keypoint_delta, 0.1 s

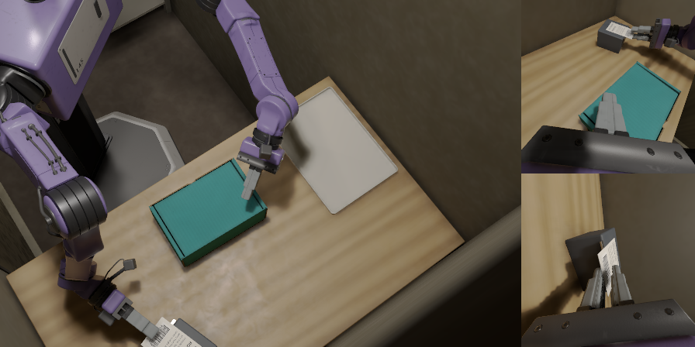R -193 1445 155, 78 26 -56, 21 -97 -15, 16. L 20 1371 460, -30 60 -74, -93 0 38, 0. Base. Camera 1527, 3 94 35, 100 -4 0

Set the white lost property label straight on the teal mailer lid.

R500499500501495499499506500 L500500500 B500500500
